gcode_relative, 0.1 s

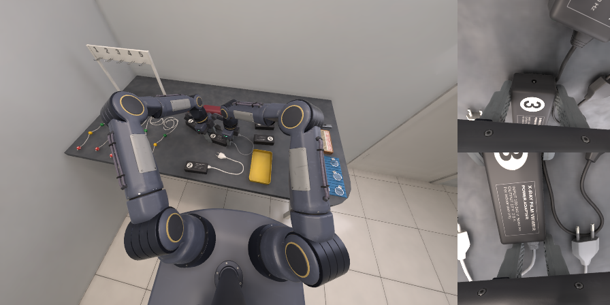R 546 59 19, 0 1 -100, 96 -27 0, 24. L 565 161 20, -9 -33 -94, 96 -27 0, 51. Camera 44 9 688, 54 6 -84, 11 -99 0

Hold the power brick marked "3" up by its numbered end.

T1 G91 G1 X-0.1 Y0.4 Z0.2
T2 G91 G1 X0.0 Y0.0 Z0.0 A0.0 B0.0 C0.0 S11.6
